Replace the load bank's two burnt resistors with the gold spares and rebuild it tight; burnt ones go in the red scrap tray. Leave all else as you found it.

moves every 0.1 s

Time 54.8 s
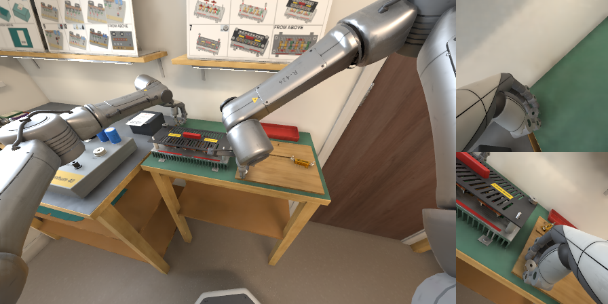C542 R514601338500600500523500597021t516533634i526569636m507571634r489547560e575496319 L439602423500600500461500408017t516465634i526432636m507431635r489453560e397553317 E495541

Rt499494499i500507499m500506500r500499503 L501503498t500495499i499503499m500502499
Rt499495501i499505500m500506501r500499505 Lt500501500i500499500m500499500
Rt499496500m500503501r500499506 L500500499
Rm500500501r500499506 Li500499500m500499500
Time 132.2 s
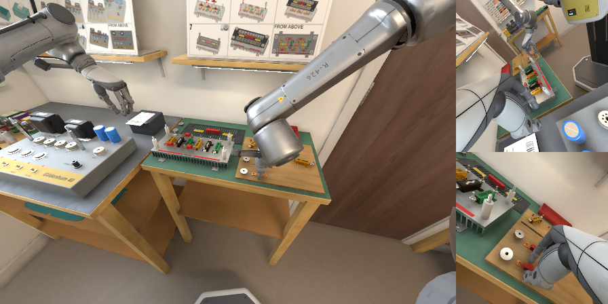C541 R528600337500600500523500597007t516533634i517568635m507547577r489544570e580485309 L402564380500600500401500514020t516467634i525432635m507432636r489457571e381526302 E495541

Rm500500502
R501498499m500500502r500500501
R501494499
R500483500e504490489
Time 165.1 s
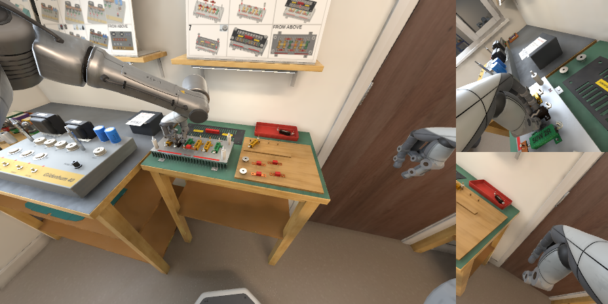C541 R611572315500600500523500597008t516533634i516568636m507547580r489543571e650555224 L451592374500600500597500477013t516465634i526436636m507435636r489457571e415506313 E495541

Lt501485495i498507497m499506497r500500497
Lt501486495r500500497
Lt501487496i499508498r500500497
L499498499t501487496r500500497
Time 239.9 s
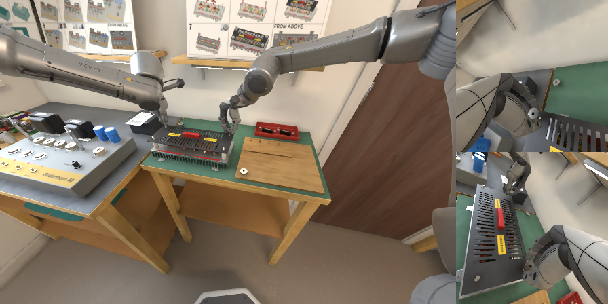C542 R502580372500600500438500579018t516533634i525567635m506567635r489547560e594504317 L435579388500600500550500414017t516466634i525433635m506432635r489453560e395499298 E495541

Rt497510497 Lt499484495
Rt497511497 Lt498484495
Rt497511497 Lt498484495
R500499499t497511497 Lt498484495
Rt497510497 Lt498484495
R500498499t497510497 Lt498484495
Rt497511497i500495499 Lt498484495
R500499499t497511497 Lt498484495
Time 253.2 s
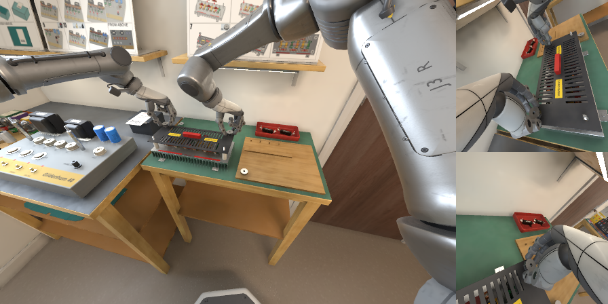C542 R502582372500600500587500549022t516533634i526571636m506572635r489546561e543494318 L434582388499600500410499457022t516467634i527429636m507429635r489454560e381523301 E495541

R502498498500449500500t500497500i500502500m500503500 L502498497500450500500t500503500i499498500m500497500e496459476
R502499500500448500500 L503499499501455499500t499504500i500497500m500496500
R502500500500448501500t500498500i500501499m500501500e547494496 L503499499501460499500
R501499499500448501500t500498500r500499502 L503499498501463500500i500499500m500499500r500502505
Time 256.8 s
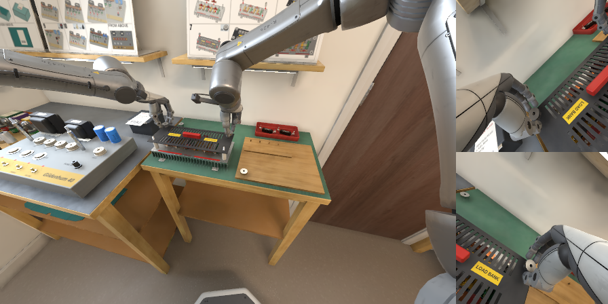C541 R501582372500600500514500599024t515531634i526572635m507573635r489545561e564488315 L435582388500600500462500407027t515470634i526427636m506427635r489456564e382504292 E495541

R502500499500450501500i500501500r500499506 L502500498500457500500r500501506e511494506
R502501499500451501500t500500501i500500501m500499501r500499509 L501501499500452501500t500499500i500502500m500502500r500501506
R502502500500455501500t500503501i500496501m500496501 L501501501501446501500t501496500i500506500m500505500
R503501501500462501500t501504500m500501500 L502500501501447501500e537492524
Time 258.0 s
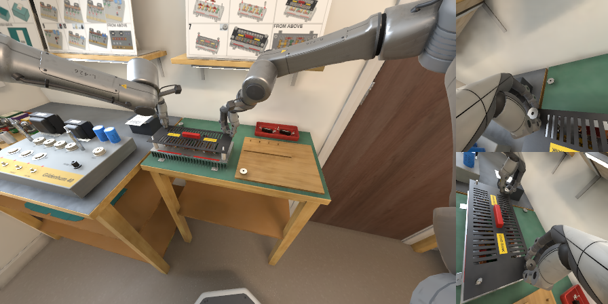C542 R501583372499600500449500586018t516534634i526568636m507570635r489544567e590501317 L435582388499600500532500405018t516466634i526432635m506431635r489457566e392500297 E495541

R499499498500541499500t501511497r500500497 L499499498500554499500t501487496m500508497r500500497
R499499499500547499500t501511497i498492498r500500497 L499499498500553499500t501486496i498509497r500499497
R500499499500550499500t501513496i499491497m500495498r500501497e440480499 L500499499501546499500t501487496r500499497e487509494
R500499499500552499500t501514496i499490497m500494498r500501497 L500499499500540499500t500487496
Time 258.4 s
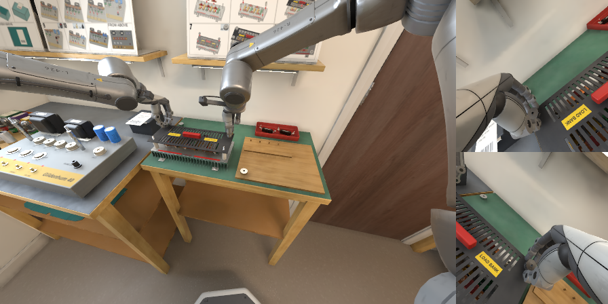C541 R502583372499600499504501600018t516534634i526568636m507570635r489544564e571489315 L435582388499600500469500405018t516466634i526432635m506432635r489456563e383504292 E495541

R500499499501552499500t501515496 L500499499500537500500t501486496r500499498
R500499499500551499500t501515496i498490497r500501498 L500499500500537500500t501486496
R500499499500551499500t501515495e451511507 L500499500500541500500t501486496r500499499
R501499499500551499500t501515495r500501499 L501499499499546499500t501486495r499498499
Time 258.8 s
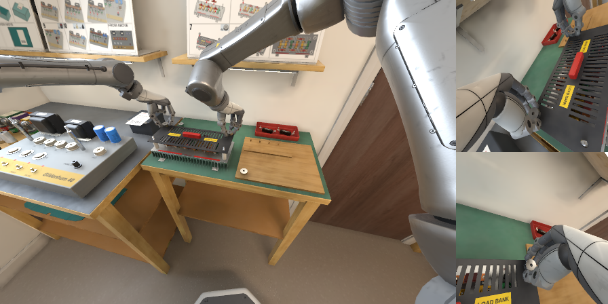C541 R501583373499600500576500564017t516535634i527567636m507570635r489545561e550490316 L434582389499600501419500441018t516466634i526432635m506432635r489455561e379515295 E495541

R500499499500551499500t501515495r500501499 L501499499499552499500t501486495
R501499499500547500500t501511497i498492498m500495498 L501498500499552499500t500489497i499507498m500505498e531535539
R501498498500530500500t500504499i499497499m500498499 L502498499499536499500t500496499i500502499m500502499r501501500
R501498498500508500500t500499500i500500499m500501500r500499501 L502497498499512500500t500501500i499500500m500499500r501501501
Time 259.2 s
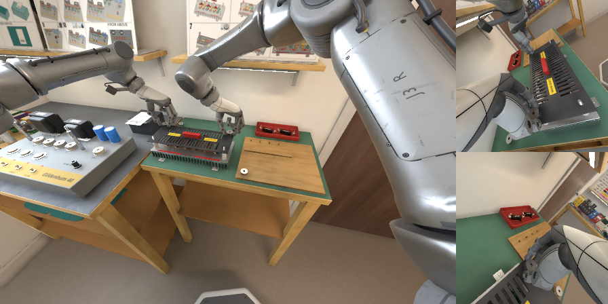C542 R501583372500600501599500516019t516534634i527568636m507570635r489546560e539497319 L435582388501600500400501495019t516468634i526432635m506432635r489454560e386528306 E495541

R501497497500482500500i500501500 L501496498500480501500i500499500
R501496498500461500500t500499500e518482492 L501496498500456501500i500499500m500499500e478476474
R501496497500451500500t500499500i500501500m500501500e528479490 L500496497500447501500t500501500i500499500m500499500e481465469
R502498498500449500500t500497500i500502500m500503500e535483492 L501497497500449500500t500503500i500498500m500497500e493461475
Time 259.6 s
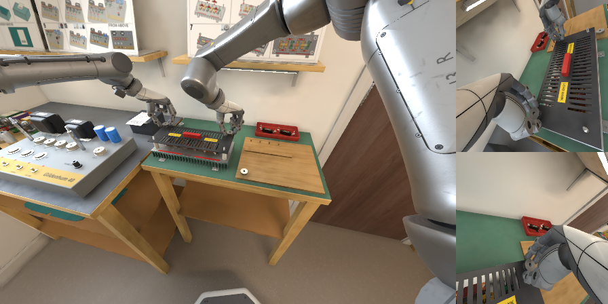C541 R502582372500600500582500557022t516533634i527571636m507572635r489545561e546491317 L435582389499600500414499450022t516468633i526429636m506430635r489454561e380519298 E495541

R502500499500448500500t499497500i500502500m500504500 L502499498501455500500i499498500m500497500
R502500500500448501500i500502499m500502500 L502499499501460499500t500501500i500498500
R501499499500448501500t500498500i499502499r500499504 L502499498501463500500t500501500m500499500r500502504e518466494
R502499499500449501500m500498500r500499506 L502499498501462500500r500502507
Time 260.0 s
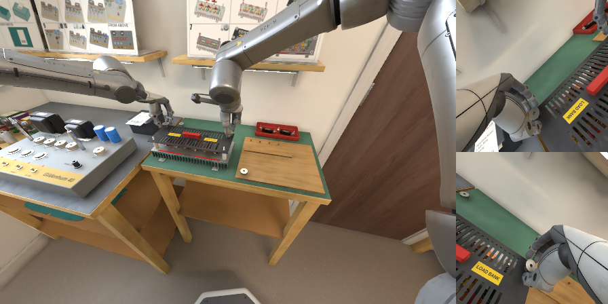C541 R501582372500600500515500599028t515530634i526574635m507575635r489545563e564488315 L435582388500600499462499408027t515471633i526427636m507427635r489456563e383504292 E495541

R503500499500449501500t500498500i499500500r500498507e555517503 L503500498501457501500t500501501r500502507e512492505
R503501500500450501500t500501500i500499500r500499507 L502501499500452501500i500502500m500501500r500501506
R502502500500454501500t501504500i500496500m500496500 L501501500501447500500t501497501i500506500m500505500r500500504
R502501501500461501500i500496500m500495500 L502500501501447501500t501495500e537492524
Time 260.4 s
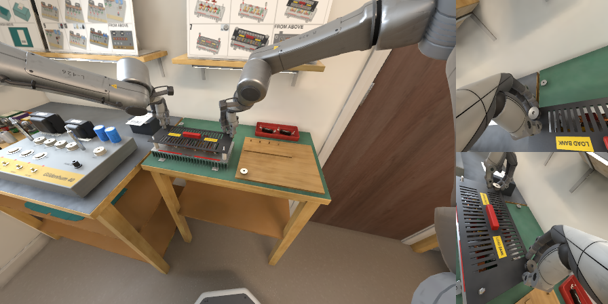C541 R502583372501600499456501590025t515530634i526572635m507573635r489543571e585496316 L435582388501600499521499402026t515471634i526429636m506429635r490457571e389501295 E495541

R502500501500476502500t501503500i500496500m499500500 L502499500501464501500t501494500i500501500m500505500
Rt500500501i500496500m500502500 L501499498500485501500t501495500m500499500
Rt500499500i499500500m500499500 Lt500496499i499504499m500503499
R499499498t500505499i499498499m500495499r500500499 Lt501491497i499508498m500507497r500500497
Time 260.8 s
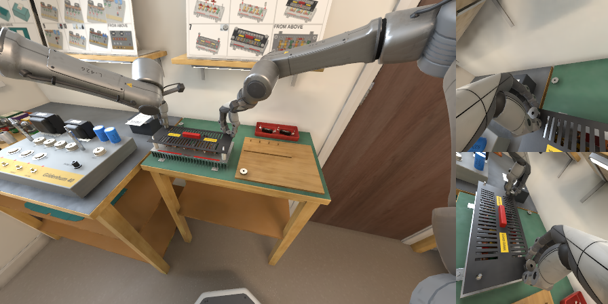C541 R502583372500600500438500578022t515531634i525569635m507571635r489543571e592503318 L435582388500600500550500414020t516466634i526431636m507429636r489456571e395499299 E495541

R501500499500503500500t501507498i499497499m500494499r500500497 L500499499500504501500t501490497i499509498m500509497
R501500499500515500500t501508498i500496499m500495499 L500499499500523501500t501488496i498509497r500500497
R500499498500530500500t500508498i500496499m500495498r500500497 L499499498499544500500t501486496m500509497r500500497e470510484
R498499498500541499500t500509498i499494499m500494498r500500497 L497499497500553499500t501488496i499506498m500508497r500500497
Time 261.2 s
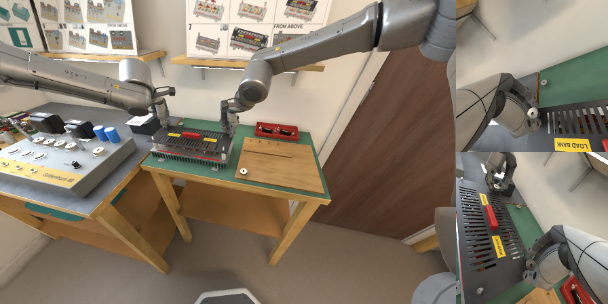C542 R501583372499600499456500590019t516534634i526568635m507569635r489543568e586497316 L435582388499600499522499402018t516466634i526433635m507431635r490456567e389501295 E495541

R499499498501547499500t501511497m500493497r500500497e443471495 L498499498500552499500t501487496i499508498m500509496r500500497
R499499499501550499500t501513496i499493498m499492497r500500497 L499499499501546499500t501486495i498509497r500499497
R500499499501551499500t501514496m499491497r500501497e439488500 L500499500501540499500t501486495r500499497
R500499499500551499500t501515496i498492498r500501497 L499499500500537500500t501485496r500499497
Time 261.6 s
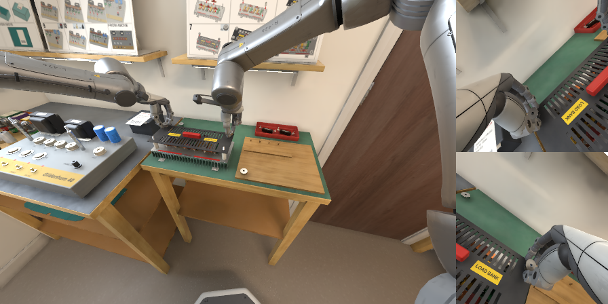C541 R502583372499600500531500595017t516534634i526568635m506569635r489544564e565487314 L435582388500600500452500412018t516466634i525433635m507432635r489455563e382505292 E495541

R500499499500552499500t501515496r500501497 L500499500500538500500t501485496i499509498
R500499499500552499500t501515495 L500499500500542500500t501485496r500499498
R500500499500551499500t501515495i499492497r500501498e456518508 L500498500500546499500t501485495
R500500499499550500500t501515495 L501499500499552499500t500485495r499499499e518540534
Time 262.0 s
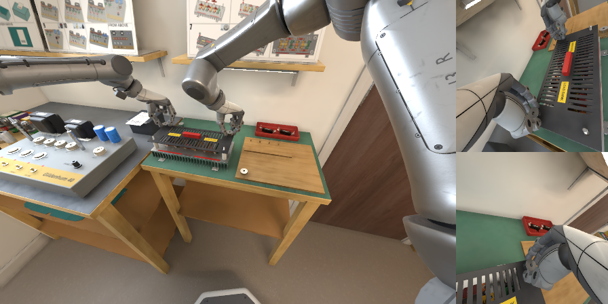C541 R502583373500600501587500549017t516534634i526568635m506569635r489545561e546491317 L434582389499600501411500455017t516465634i527432636m507432635r489454560e379519297 E495541

R500499498499546500500t500511497i499494498m500494498 L501498499499553499500t500489497i498507498m500506498
R501498498500530500500t500504499i499498500m500498499r500500501 L502498499499536499500t500496499i499502499m500502499r500500501
R501498498500509500500t500499500i499500500m500501500r500499501 L502497498500512499500t500501500i500499500m500499500r501501501
R501497497500482500500i500501500 L501496498500480500500
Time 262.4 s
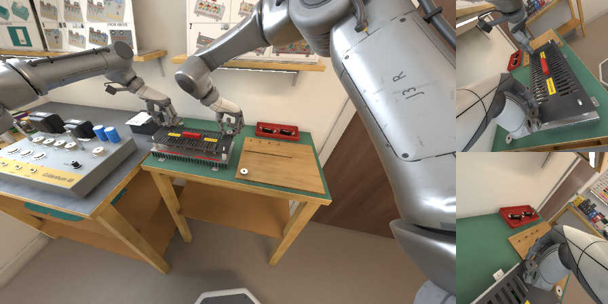C542 R501583372500600500598500519020t516533634i526570636m506571636r489545561e538496319 L434582388500600500400500491020t516467634i526431636m507430635r489455561e386528306 E495541

R501497497500461500500t500499500 L501496498500457501500i500499500m500499500e479475473
R501497497500450500500t500499500i500501500m500501500 L501496497500448501500t500501500i500499500m500499500e483464470
R501497499500448500500t499497500i499502500m500503500 L502497497501449500500t500503500i500498500m500497500e494459475
R501499500500448501500t499496500i499502499m500504499 L502499499501455499500i500497500m500497500
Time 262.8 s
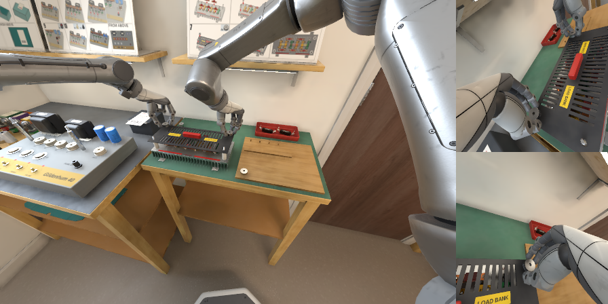C541 R502582372500600500571500571024t516532634i526573636m506572636r489545561e549489316 L434582389499600499424499435023t515468634i527429636m507428635r490455561e379515295 E495541

R502499500500448501500m500502500e546493496 L502499499501460499500
R502500499500448501500i500501500r500499504 L502499499501463500500t500502500r500501504
R502499499501449501500t500499500m500499500r500499506 L502499498501463500500i499500499m500501500r500501506e516478499
R502500499500449501500i501499500r500499506 L502500498501458501500m500501500r500501506e512492505
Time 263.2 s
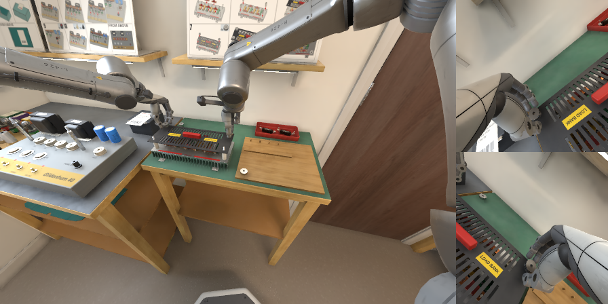C541 R501582372500600500496500600028t515529634i525574635m506574636r489543566e569488315 L434582388500600499476499403028t515471634i526427635m507427635r490456566e384501291 E495541

R502501499500451501500t500501501m501497500r500500506 L501501499500452501500t500499500i499504500m500501500r500501506
R502501500500455501500t501504500i500495500m501495500 L502500501501447500500t501496500i500504500m500504500
R503501500500461501500m500499500 L502500501501447501500i500502500m500505500e538491523
R503500500500476502500t501505500i500495500 L502499499501464501500t501497500i500499500m500505500
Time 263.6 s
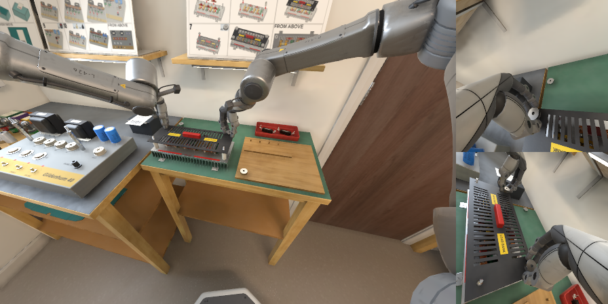C542 R502583372501600499441501581022t516532634i525569636m507571636r489543571e589500317 L435582388501600500545500411022t515468634i526430635m507431635r490457571e393499297 E495541

R502499500500490502500i500495500 Lt500502500m500505500
Rt500501499i500498499m500498499 Lt500496499i499503499m500503499
Rt500507497i499495498m500494498r500500498 Lt501490497i499507498m499506497r500499497
Rt501514495i499493497m500492497r500500497 Lt501484496i499509498m499508496r500500497
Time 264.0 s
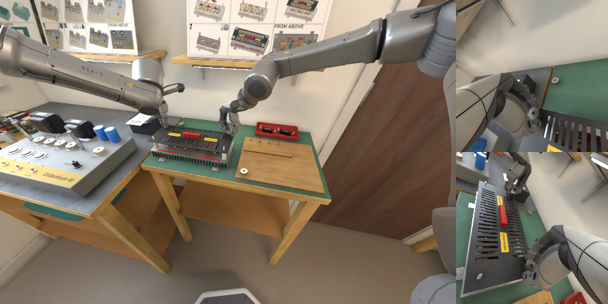C542 R502583372500600499438500578019t516533634i526568635m507569635r489544570e592503318 L435582388500600500550500413019t516466633i525431635m507432635r490456569e397498298 E495541

R501499499500503500500t501512497i499495499m500495499r500500497 L501499499499504501500t500490498i499506499m500506498r500500497
R500499498500516500500t501510498m500496499r500500497 L500499499499523500500t500491498m500505498r500500497
R499499498500530500500t501510498r500500497e464468493 L500499499500543500500t500492498r500500497e469511485
R498499498501541499500t500509497m500495498r500500497 L499499498500553499500t500491498r500500497
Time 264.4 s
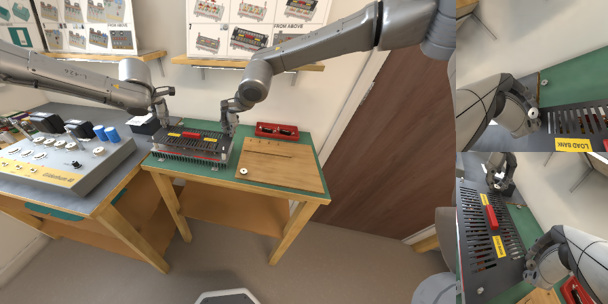C542 R501583372499600499455500589018t516534634i526568635m507570635r489544566e586496316 L435582388499600499522500402018t516466634i525431635m506432635r490456566e390500295 E495541

R499499499501547499500t501510497r500501497 L499500498500552499500t500489496i500506498m500506497r500499497
R500499499500550499500t501512496i499494498m500493497r500501497 L500499499501545499500t500488496i499508498m500507497r500499497e486509494
R500499499500551499500t501514496i499493498r500501497 L500499499501539499500t500487496m500508497
R500499499500552499500t501515495m499493497 L500499500500537499500t500487496i499508498r499499498
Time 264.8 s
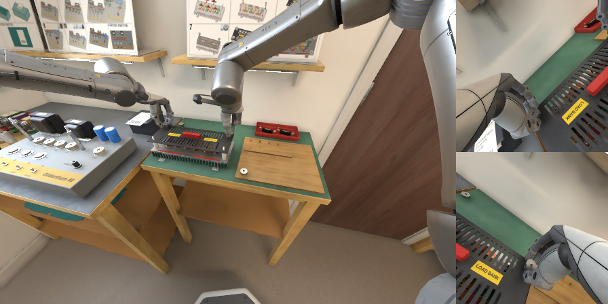C541 R501583372499600500531501595018t516534634i526568635m507569635r489545562e564487314 L434582388500600500452500412018t516466633i525431635m506432635r490455562e383504291 E495541

R500499499500552499500t501514496r500501498e445505504 L500499500500537500500t500487496
R500499499500552499500t501514496 L501499499500541500500t500486496r500499499
R500499499500551499500t501514496m500493498r499502499 L501499499500547500500t500486496m500506498r500499499
R500499499500550499500t501514496i498492498 L501499500499552500500t500486496e516543534
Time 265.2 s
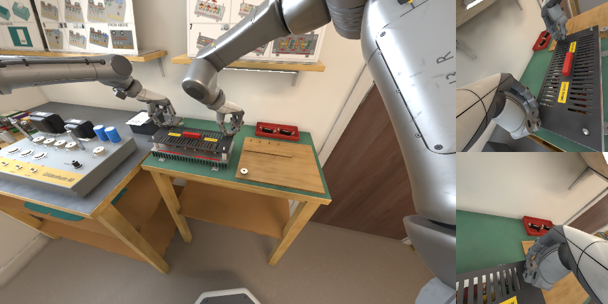C542 R502583373500600500587500550017t516535634i526568635m506570635r489547560e545490316 L434582389500600501411500455018t516466633i526432635m507432635r489454560e379519297 E495541

R501499498500547500500t501510497i499494498m500494498 L501499499499552500500t500490497i499506498m500505498
R501499498500530500500t500503499i500498499m500498499r501499500 L502498499499536500500t500497499i499502499m500502499
R501498498499509500500t500499500i500500499m500500499 L502497498499512500500t500501500i500499500m500499500r500501501
R501497497500482500500i500501500 L501496497500481501500e492488490
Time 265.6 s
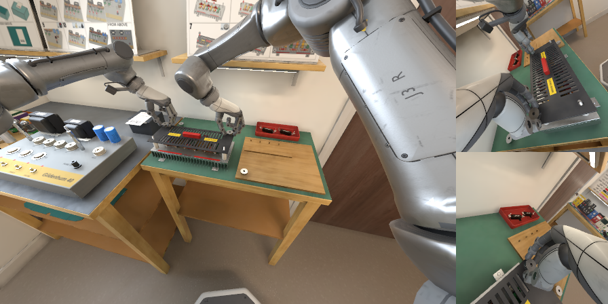C542 R501583372500600500598500519020t516534634i527570635m507571635r489546560e538496318 L435582388501600500400501490021t516468634i526431635m507431635r489454561e386528306 E495541

R501496497500461500500t500499500m500501500 L500497497500457501500i500499500m500499500e480474475
R501496497500450500500t500499500i500501500 L500497497500448501500t500500499i500499500m500499500
R501498498500449500500t500497500i500502500m500503500e534483492 L501498498500449500500t500502500i500498500m500497500e495461476
R502500500500448501500 L502499499501455500500i500497500m500498499
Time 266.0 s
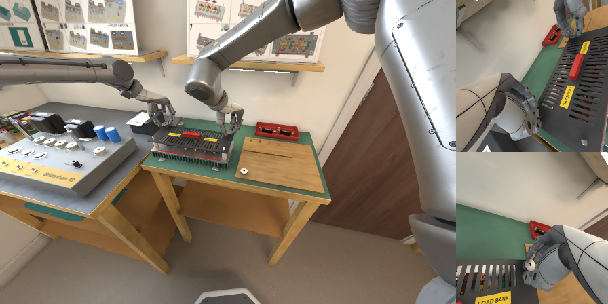C541 R501582372500600500564500577024t515532634i527572636m507573635r490546560e549489315 L434582389500600499430499429024t515469633i526428635m507428635r489455561e380514295 E495541

R502500500500448501500 L502499498501460500500i500498500
R502499499500448501500t500499500i499501500m500499500r500499503e551501499 L502499498501463500500t500502500m500499500r500501505
R502499499500448501500t500498500r500499506 L502499498500463501500r500501506e512484500
R502500499501449501500r500499507 L502500498500458501500r500501506e503504506
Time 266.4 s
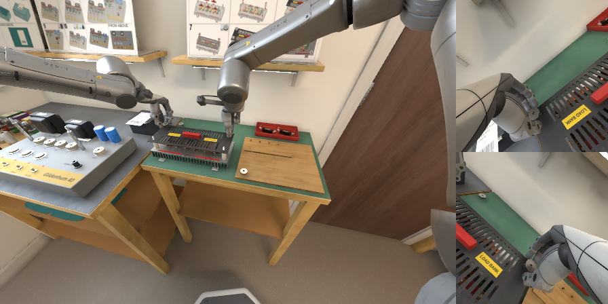C541 R501582372500600499497501600027t515530634i526573636m507573635r490545565e568487314 L434582388500600499476499403028t515471634i526427635m507427635r489456566e384501291 E495541

R501501499501450501500t500500501i500498500r500499508 L501501500501452501500t500500501i499502500m500501500r500501506
R502502499500454501500t500503501i500494500m500496501 L501502501501447501500t500497501i499505500m500505500
R503501500500461501500m500501501 L503500500501447501500i500505500e537492524
R503500501500476502500t501505500i500494500m500501500 L503499499501464501500t501495500i500501500m500505500
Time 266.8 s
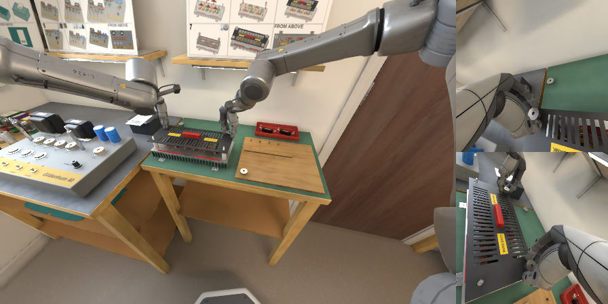C542 R501583372501600500441501581022t515532635i526568636m507572636r490544571e588499317 L435582388501600500546500411022t515469635i526431636m507430636r489457571e391501297 E495541

R502499500500490502500t501505500i500499500 Lt501495500i500499500m500501500
Rt500504499i499497499m500497499 L499499497500498501500t500499500i500501500
Rt501509497i499494498m500493498r500500498 L499499498t500494498i500505499m500505498r500500499
R500500499500502500500t501515495i498490497m500491497r500500497 L500499499500504501500t501489496i499508498m500508497r500500497
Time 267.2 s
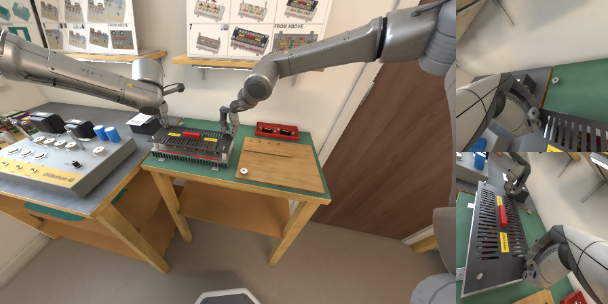C541 R502583372500600500438500579018t516534634i526568636m507570635r490544570e592502317 L435582388500600500550500413019t516467634i526431636m507431636r489457571e395500299 E495541

R500500499500515500500t501517495i498490497r500500497 L500499499499523500500t501488496
R499499498500530500500t501511497i499493498m500496499r500500497 L500499498499544500500t501488497r500500497e471510484
R498499498500541499500t501511497r500500497e450464493 L499499498500554499500t501489497i499507498r500500497
R499499499500547499500t501511497m500495499r500500497 L499499498501552499500t501487496i499508498m499507497r500500497
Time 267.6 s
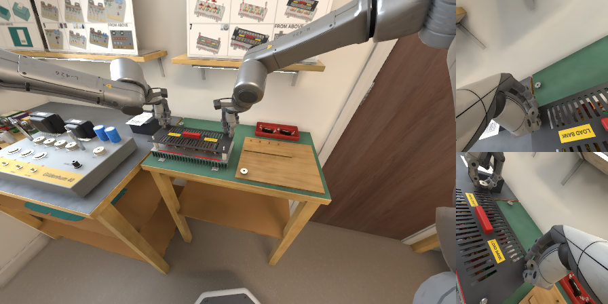C541 R502583372499600499478501597017t516534634i526567635m507570635r490544566e581493315 L435583388499600499493499400018t516466634i526431635m507431635r489457566e386503293 E495541

R500499499501550499500t501513496i498493498m500493498r500500497 L500499499501546499500t501486496i499509498m499509497r500499497
R501499499501551499500t501514495i498492497r500501497e440489499 L500499499500540500500t501484495i498510497r500499497
R501499499500552499500t501515495m499492497r500501497 L500499500500537500500t501484495m500509497r500499497
R501499499500552499500t501515495i498491497 L501499500500538500500t501484495r500499497
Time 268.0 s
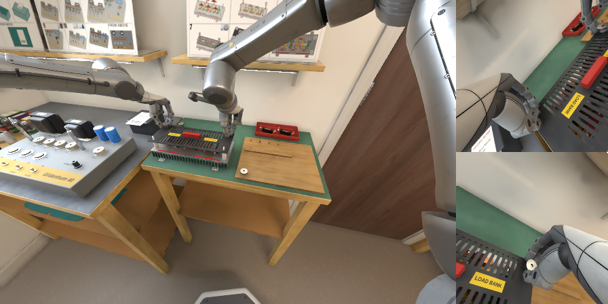C541 R501583373499600500548501588017t516535634i526567635m507570635r490545562e558486314 L435582388499600500440500420017t516466634i526432635m506432635r489455562e380508292 E495541

R501499499500552499500t501515495r499501498 L500499500500542500500t501484495m500508497
R501499498500551499500t501515495e457518509 L501499499499547499500t501483495r500499498
R501499498500550499500t501515495r500501499 L501498499499552499500t501483495m500507497r500498499
R501499498500546500500t500511497i499493498m500494498e477531517 L501498499499552499500t501487496i499507498m500506498r500499500e531533539
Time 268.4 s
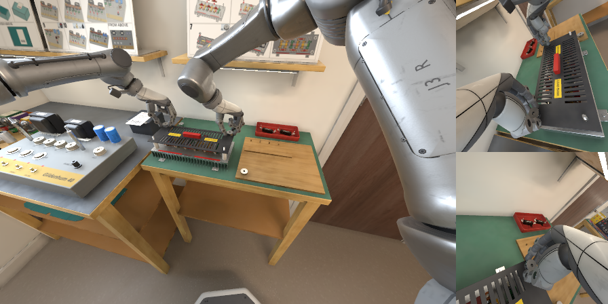C542 R501583373500600501594499534017t516535634i526567635m506570635r489546561e541492317 L435583388500600501403500475017t516466634i526432635m507432635r489453560e381524300 E495541

R501498497499530500500t500504499i500498499m500498499 L501498499499535499500t500496499i500502499m500502499r500500501
R501497497499510500500t500499500i499500500m500499500r500499500 L502497498499512500500t500501500i500499500m499500500r500501501
R501496496500482500500i500501500m500501500 L501496497500480501500m500499500
R500496496500461501500t500499500 L500496497500456501500t500500499m500499500r500501500e477478474
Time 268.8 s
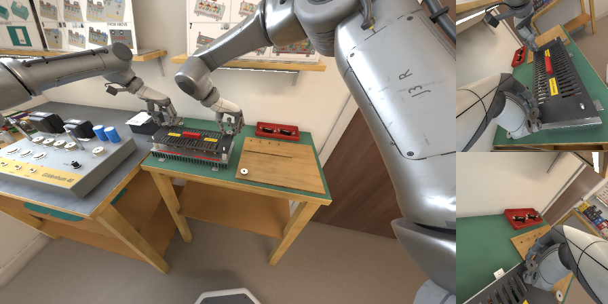C542 R501583372501600500595499532021t516533634i526570636m507572635r489545561e540496318 L434582388500600500403500477021t516468634i526430636m506431636r489454561e384527304 E495541

R501496497500450501500i500500499m500501500 L501496497500447501500i500499500m500499500e481466470
R502498498500447500500t500497500i499502500m500503500 L502498498500449500500t500503500i500498500m500498500e494461476
R502500500500447500500i499501499 L502499499500455500500t499504500i499496499m500497499
R501500499500447501500m500501500 L501500498501460500500i500497500
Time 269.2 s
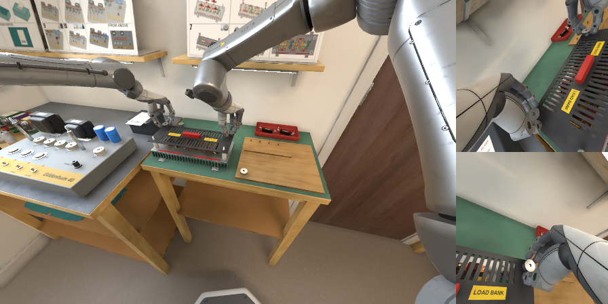C541 R502582373501600500550500587026t515531634i526572635m507574635r489545561e554489316 L434582389500600499439499421027t515470634i526427635m506428635r489455561e380511294 E495541

R501499499500447501500t500499500i500501500m500499500r500500502 L502499498501462500500i500499500r500501504
R501499498500447501500t500498500r500499506e555509500 L502499498501462500500r500501506
R501500498500448501500 L502500498500458501500r500501506e511493506
R501500499500449501500t500501500i500498500m500498500r500499508 L501501499500452501500i500502500m501501500r500501507
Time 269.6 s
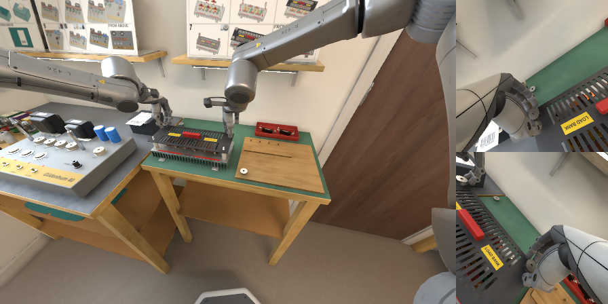C541 R501583372501600499480501598027t515529634i526573636m507573635r489544566e575491316 L434582388500600499492499400029t515471634i526427635m506427635r489456568e384502292 E495541

R501501500500453501500t501504501i500495500m500495500 L501501500501446501500t500497501i500505500m501504500
R502500500501460502500i500495500 L502501500501446501500i500505500e538492524
R502499500501475502500t501504500i500494500m501500500 L502499500501464501500t501496500i500503500m500504500
Rt500500499i500494500m500502500 Lt501495500i500499500m500502500
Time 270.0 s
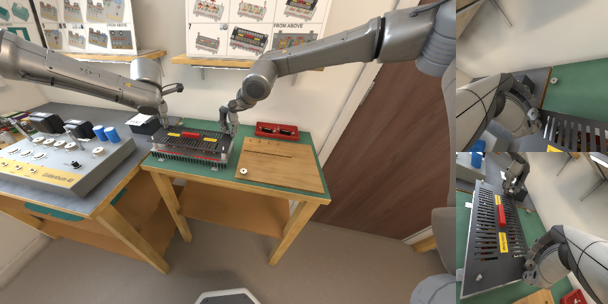C542 R501583372500600499439501579021t515532635i526568636m507571636r489544571e591503318 L434582388500600500550500413022t515468634i526431636m507430636r489457572e394499298 E495541

Rt501505499i499497499m500497499 Lt501495500m499500500
Rt501512497i498494498m500493498r500500498 L499499498500500501500t500497499i499503499m499503499r500500499
Rt502518495i498492497m500490497r500500497 Lt501491497i499507499m500506498r500500497
Rt501513497i499494498m500494498r500500497 Lt501486495i499509498m500507497
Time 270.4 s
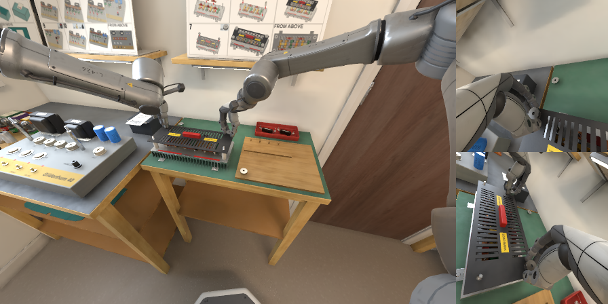C541 R501583372500600500438500579018t516534634i525567636m507569635r489544569e592504318 L435582388500600500550500414019t516466634i526431636m507431635r489457570e395499299 E495541

R501499499500502500500t501512497r500500497 L500499499500504500500t501489497i499506498m500505498r500500497
R501499499500515500500t501514496i499494498m499493498r500500497 L500499499500523500500t501489497i499506498m500505498r500500497
R500499499500530500500t501513497r500500497 L500500498500544500500t501489497r500500497e470511485
R499499498501541499500t501511497m500494498r500501497 L499499498500553499500t501489497r500500497
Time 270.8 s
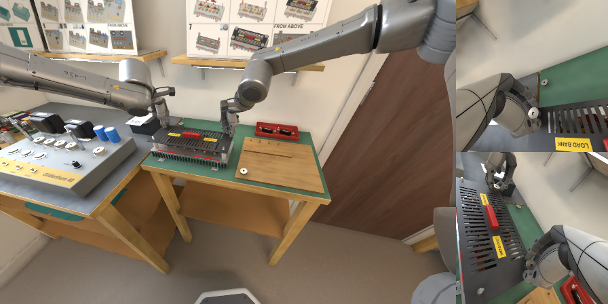C541 R502583372499600499462501593018t516534634i526567636m506570636r489544565e587498317 L435582388499600500512500401018t516466634i526431635m507431635r489457566e389501295 E495541

R499499499501547499500t501511497r500501497e445470496 L499499498500552499500t501487496i499507498m500506498r500499497
R500499499501550500500t501513496i499493498m500492497r500501497 L500499499500546499500t501486496i499509498m500507498r500499497
R501499499500551500500t501515495i499492497r500501497e442488500 L500499500500540499500t501485495i498510497m499508497r500499497
R501499499500551499500t501516494m499491496 L500499500500537499500t501485495
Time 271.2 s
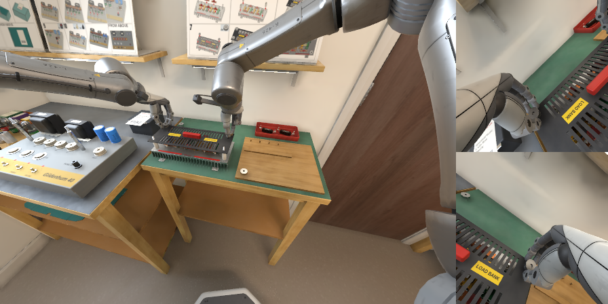C541 R501583372499600500531501595017t516535634i527567635m507570636r489545561e566488315 L434582388500600500451500413018t516466634i526432635m506432635r489456562e382505292 E495541

R500499499500551499500t501516495i498491497r500501499 L501499500500538500500t501484495r500499498
R500499499500551499500t501516495 L501499500500542500500t501484495i499509498r500498499
R501499499500551499500t501516495 L501499499500547500500t501484495
R501499499500550499500t501515495 L501499500499552499500t501484495e519539534
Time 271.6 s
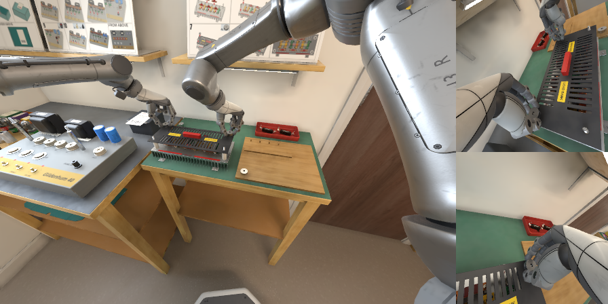C542 R502583373500600501587500550017t516535634i527567635m506569635r489546560e547492318 L434582388499600501410500457017t516466634i526432636m506432635r489454561e379520297 E495541

R501499498500547500500t501512497i498493498m500493498 L501498499499552499500t501488497i498507498m500505499
R501498498500530500500t500504499i499498499m500498499 L502498499499535499500t500496499i499503499m500502499
R501497498499509500500t500499500i500501500m500501500 L502497498499511500500t500501500i500500499m500500499
R501496497500482500500e505491495 L501496498499480501500i500499500m500499500
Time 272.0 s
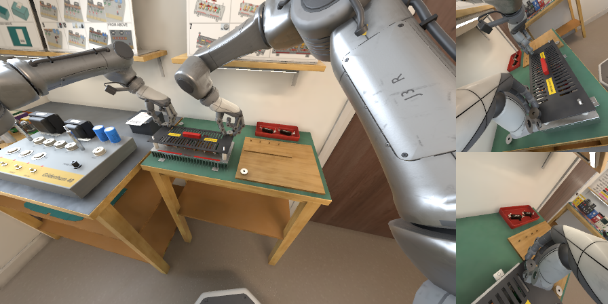C542 R501583372500600500598500519020t516534634i527569636m506571636r489546560e540498320 L434582388501600500400501491020t516468634i526431635m506432634r489454561e386528306 E495541

R501496497500461500500t500499500e517481491 L501496498500457501500t500500499i500499500m500499500
R501496497500450500500t500499500i500501500m500501500e528479490 L501496497500448501500t500501500i500499500m500498500
R502498498500448500500t500497500i500502500m500503500 L502498497501449500500t500503500i500498500m500497500
R502500500500448501500i500502500m500504500 L502500498501455500500i500497500m500497500e505459482
